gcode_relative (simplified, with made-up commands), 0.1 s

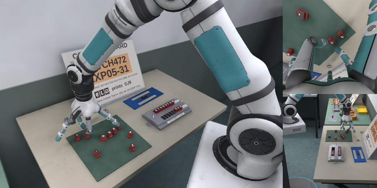R 587 -21 50, 0 -1 -100, 75 -66 1, 92, tips 0 -23 147, 112 -36 129, 13 18 149, -69 95 129, -112 -36 129. Camera 174 427 604, 33 -77 -55, -90 -43 6

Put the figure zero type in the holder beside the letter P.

G91 G1 X0.2 Y0.5 Z-0.3 A0.2 B0.2 C0.0 S92.6
